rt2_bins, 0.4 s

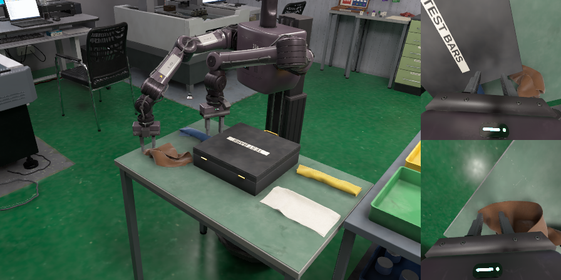R 625 -53 19, 0 0 -100, -88 47 0, 35. L 419 153 141, 0 0 -100, 99 -14 0, 45. Base. Camera 1103 1218 797, -46 -74 -48, -85 53 1

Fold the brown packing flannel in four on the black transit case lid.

0 128 128 124 128 128 128 173 128 128 128 128 128 128 150 128 128 128
